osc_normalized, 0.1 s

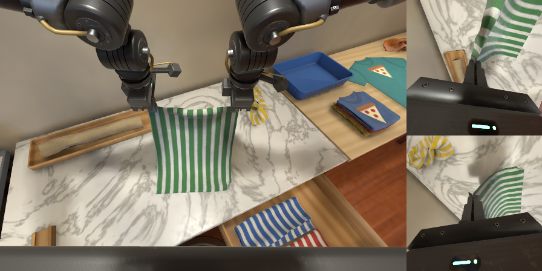R 506 -91 1071, 24 0 -97, -97 0 -24, 2. L 505 148 1072, 24 -1 -97, -97 -1 -24, 2. Base. Head 0 54. Camera 122 1 1464, 58 0 -81, 0 -100 0

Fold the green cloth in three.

[0.007, 0.001, 0.076, 0.001, -0.036, 0.000, 1.00, 0.010, 0.001, 0.076, -0.002, -0.042, 0.002, 1.00, 0.000, 0.000, 0.000, 0.000, 0.000]
